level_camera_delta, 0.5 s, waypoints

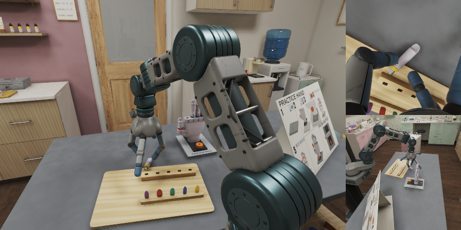R -94 410 551, -1 100 -7, 99 0 -10, 29, tips 0 -24 157, 124 0 138, 0 24 158, -124 0 138. Base. Camera 1322, 0 41 91, 100 0 0

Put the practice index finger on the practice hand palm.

R500532502500500500501t500500500i500500500m500500500r500500500 B500500500
